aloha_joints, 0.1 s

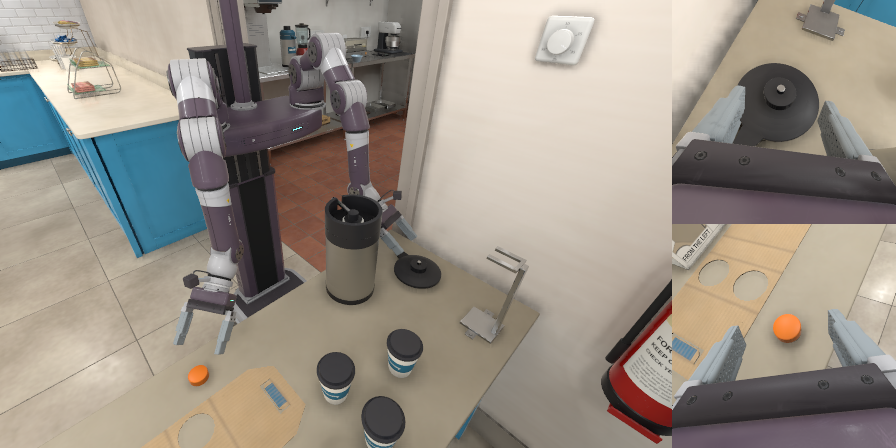R joints 24 72 39 65 -147 50 -2, 472 -472 78, 45 -66 -60, -83 -56 -1, 94. L joints -11 60 58 52 -155 44 -5, 574 156 101, 79 15 -59, 19 -98 0, 84. Torso joints 879. Base. Camera 1009 -545 733, -60 55 -58, 67 74 1
[-0.191, 1.047, 1.020, 0.901, -2.707, 0.776, -0.084, 0.89, 0.411, 1.257, 0.686, 1.137, -2.559, 0.878, -0.031, 1.00, 0.879, 0.000, 0.000, 0.000]

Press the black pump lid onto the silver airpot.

[-0.174, 1.130, 0.969, 0.836, -2.713, 0.744, -0.100, 0.89, 0.411, 1.258, 0.686, 1.137, -2.558, 0.877, -0.032, 1.00, 0.879, 0.000, 0.000, 0.000]
